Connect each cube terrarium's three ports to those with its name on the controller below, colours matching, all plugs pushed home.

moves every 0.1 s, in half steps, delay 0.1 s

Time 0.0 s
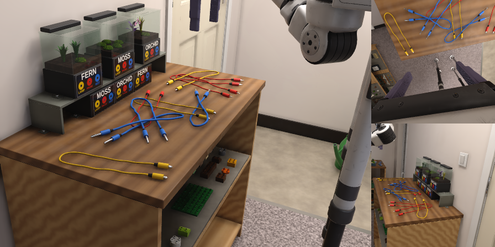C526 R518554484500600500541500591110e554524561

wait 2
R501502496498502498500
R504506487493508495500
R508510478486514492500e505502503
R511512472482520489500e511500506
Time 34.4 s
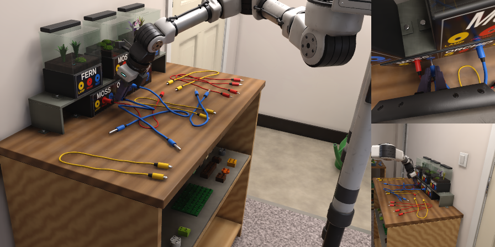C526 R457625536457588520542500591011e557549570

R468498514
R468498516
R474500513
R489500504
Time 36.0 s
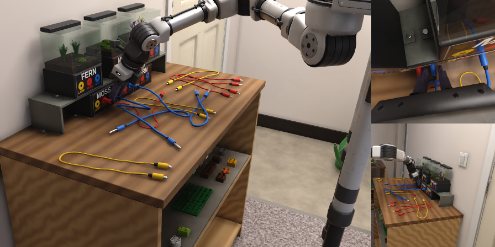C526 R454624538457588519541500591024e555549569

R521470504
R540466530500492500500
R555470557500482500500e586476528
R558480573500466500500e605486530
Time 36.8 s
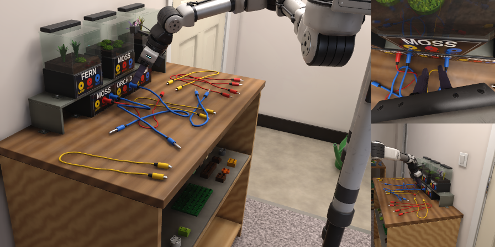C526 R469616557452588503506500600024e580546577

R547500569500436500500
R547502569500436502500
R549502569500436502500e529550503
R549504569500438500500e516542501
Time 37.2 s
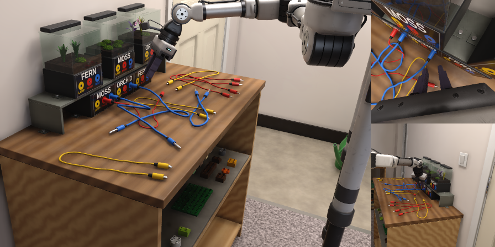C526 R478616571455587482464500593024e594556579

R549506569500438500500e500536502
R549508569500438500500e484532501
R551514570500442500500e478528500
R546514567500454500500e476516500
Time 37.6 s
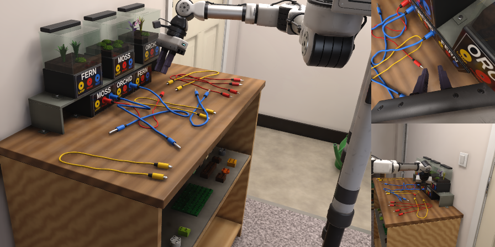C526 R488618585466587465429500570024e595564579

R541522560500468500500e482516499
R528524544500482500500e491514497
R517524527e494512499
R506518513
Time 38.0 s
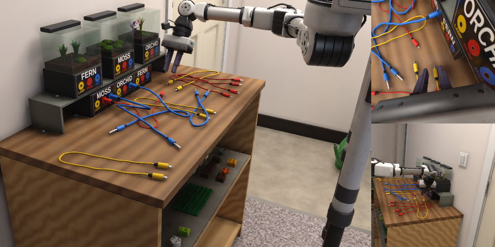C526 R495622596473587458416500554024e591568579

R501508504502500500500
hold
hold
hold
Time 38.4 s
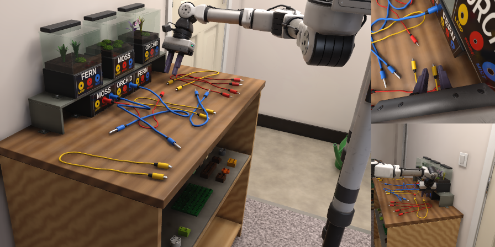C526 R496623597474587459416500554024e591569579

R500516502502504500500
R500530502504506497500
R502538502
R500534500
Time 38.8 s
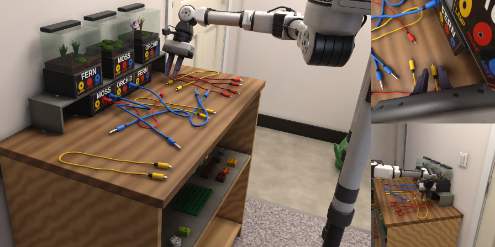C526 R496627597473588461417500556024e591570579

R500528500
R500520500502500500476
hold
hold
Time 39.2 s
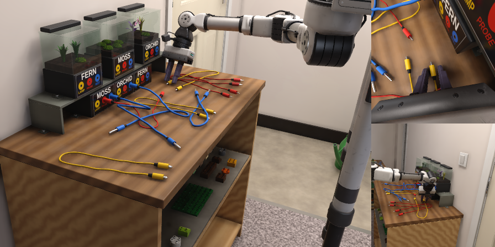C526 R496632597474589462417500556024e591573579

R500500500
hold
hold
R500498500e502492500
R500484498e502484502
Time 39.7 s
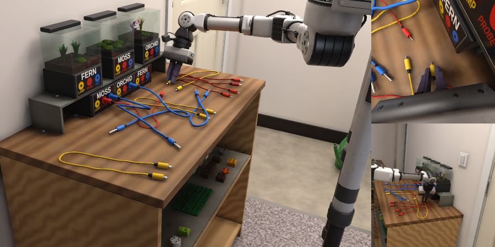C526 R496632597474589462417500557012e591573579

R497466494500502500500e503476504
R490450475500510500500
R482444454498520500500
R475456437498536500500
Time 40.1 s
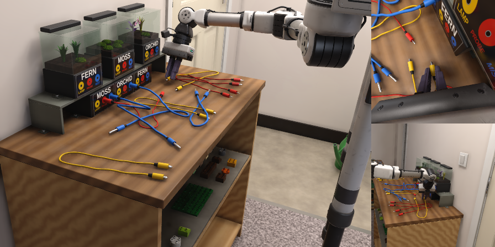C526 R495627595473589463419500559012e592569579

R469472430498550502500e542476499
R469486428498558502500e540468499
R469490430498560502500
R471496430498560500500
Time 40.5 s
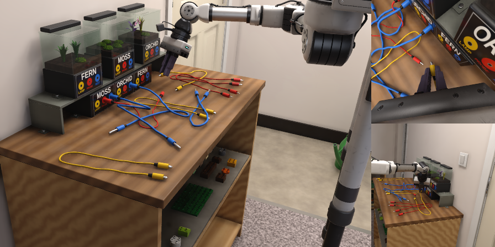C526 R490620582462588472441500580012e600563579

R470492432500560502500
R472496432500560502500
R472500434498562502500
R470502434498562502500
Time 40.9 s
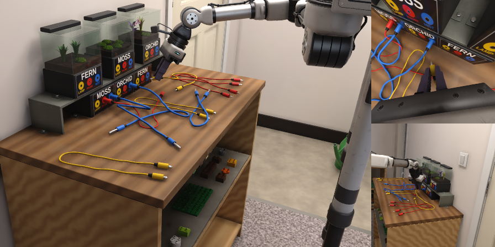C526 R484619568453588490478499597012e601554579

R470502434500562502500
R470504434500560502500e424472495
R470508436500556502500e413488493
R471514440500542502500e417504492
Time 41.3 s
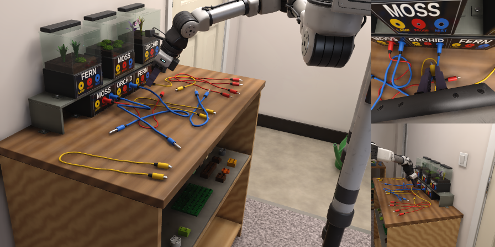C526 R478619554452587510519500598012e589547578

R472520446500530502500e428514492
R477524463
R482524481498506500500
R487516496
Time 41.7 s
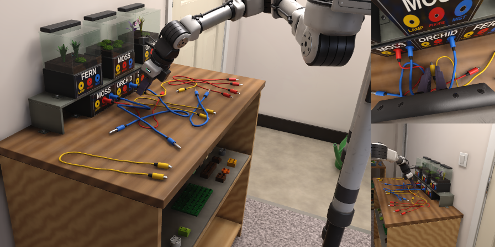C526 R473623544454586520540500592012e575548576

R488506502
R492500503
R496500503
hold
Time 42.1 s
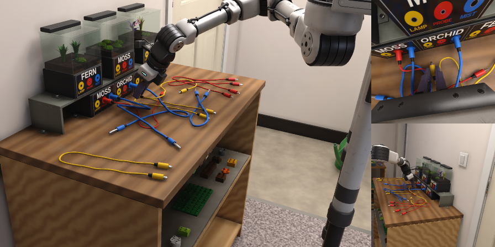C526 R471625543454587520540500591012e573550576

hold
hold
hold
hold
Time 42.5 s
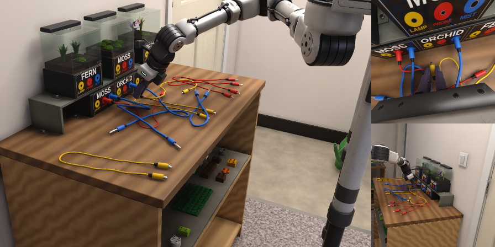C526 R471625543454587520540500591012e573550576

hold
hold
hold
hold
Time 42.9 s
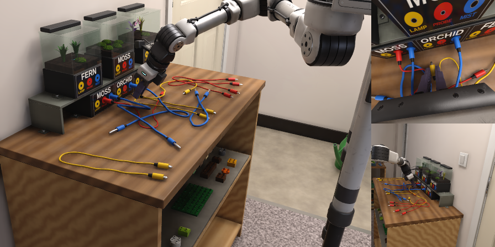C526 R471625543454587520540500591012e573550576

hold
hold
hold
hold
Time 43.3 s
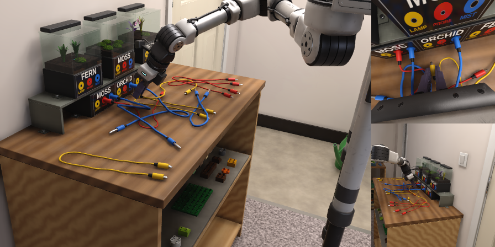C526 R471625543454587520540500591012e573550576

hold
hold
hold
hold
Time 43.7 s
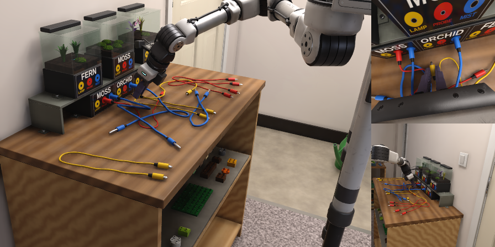C526 R471625543454587520540500591012e573550576

hold
R485500507500502500500
R470500513
R458500517500502498500e468500491
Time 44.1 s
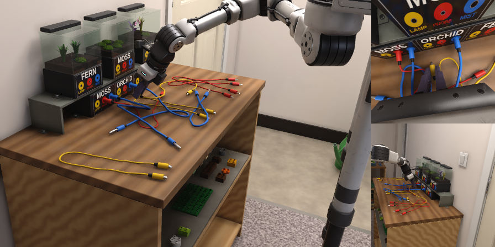C526 R470625544454587520541500591012e572550576

R460498517e470498491
R468498516e479500494
R478500512e483504495
R483500507
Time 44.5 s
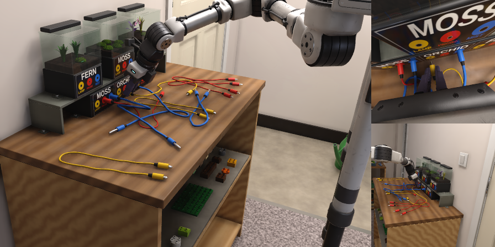C526 R462625547455587520542500591012e567551574

R485500507
R487500506
R483500509
R481500509
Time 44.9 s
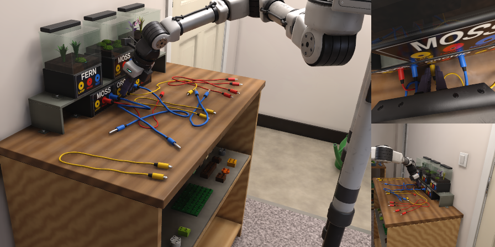C526 R460625548456587520542500591012e565551573

R481500509
R485500507
R487500506503500504500
hold
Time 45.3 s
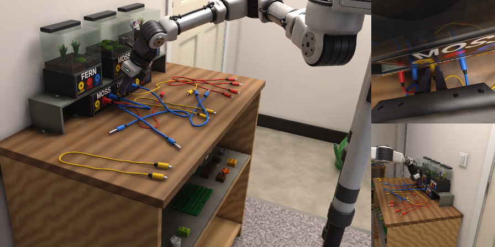C526 R458625549456588520542500591012e564552573

hold
R494500503
R500500500
R502500500
